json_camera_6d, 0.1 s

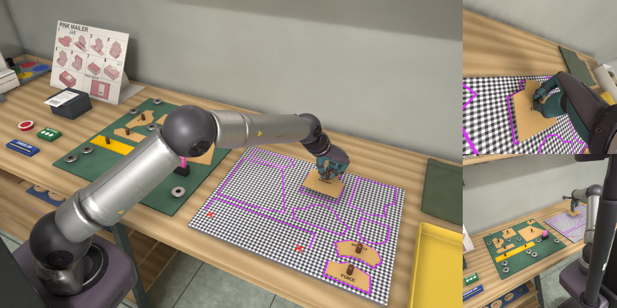R 289 62 1045, 1 79 62, 92 -24 30, 4, tips 15 36 124, 24 53 126, 6 57 125, -10 43 56, -22 42 51. Base. Camera 746, -1 -79 -61
{"arm": {"position": [0.289, 0.062, 1.045], "rotation": [-0.382, -0.567, 0.730, 0.924, -0.242, 0.296], "gripper": 0.004, "thumb": [0.015, 0.036, 0.124], "index": [0.024, 0.053, 0.126], "middle": [0.006, 0.057, 0.125], "ring": [-0.010, 0.043, 0.056], "little": [-0.022, 0.042, 0.051]}, "base": [0.000, 0.000, 0.000]}

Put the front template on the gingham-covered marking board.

{"arm": {"position": [0.288, 0.070, 1.052], "rotation": [-0.427, -0.554, 0.715, 0.904, -0.268, 0.332], "gripper": 0.000, "thumb": [0.017, 0.049, 0.120], "index": [0.022, 0.046, 0.123], "middle": [0.006, 0.049, 0.121], "ring": [-0.010, 0.044, 0.055], "little": [-0.021, 0.042, 0.051]}, "base": [0.000, 0.000, 0.000]}
